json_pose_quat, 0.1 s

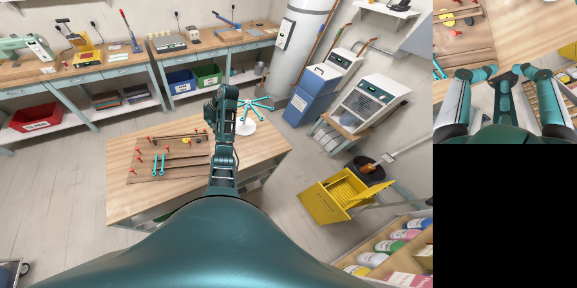R 596 30 1075, 4 -7 -100, -49 -87 4, 30, tips 0 -23 152, 20 12 153, -20 12 152. Base. Head 3 55. Camera 103 3 1631, 57 3 -82, 5 -100 0
{"arm": {"position": [0.596, 0.030, 1.075], "rotation": [0.028, 0.967, -0.252, 0.030], "gripper": 0.030, "thumb": [0.000, -0.023, 0.152], "index": [0.020, 0.012, 0.153], "middle": [-0.020, 0.012, 0.152]}, "base": [0.000, 0.000, 0.000], "head": [0.050, 0.957]}

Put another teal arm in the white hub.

{"arm": {"index": [0.021, 0.012, 0.153], "middle": [-0.020, 0.011, 0.153]}, "base": [0.021, 0.001, 0.124], "head": [0.052, 0.957]}
